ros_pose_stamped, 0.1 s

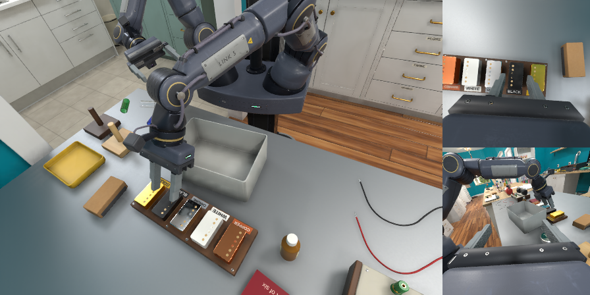R 384 -167 177, 48 86 -15, 86 -50 -10, 110. L 700 6 74, 45 -9 -89, -19 -98 0, 46. Camera 889 276 502, -59 -34 -74, -38 92 -12
right_pose: {position: {x: 0.3836, y: -0.1674, z: 0.1771}, orientation: {x: -0.674, y: -0.349, z: -0.543, w: 0.358}}
right_gripper: {position: 0.1100}
left_pose: {position: {x: 0.6997, y: 0.0060, z: 0.0742}, orientation: {x: 0.967, y: -0.092, z: 0.235, w: 0.023}}
left_gripper: {position: 0.0460}

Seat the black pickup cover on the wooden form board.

right_pose: {position: {x: 0.3833, y: -0.1673, z: 0.1772}, orientation: {x: -0.674, y: -0.349, z: -0.544, w: 0.358}}
left_pose: {position: {x: 0.6771, y: 0.0108, z: 0.1144}, orientation: {x: 0.957, y: -0.091, z: 0.273, w: 0.025}}
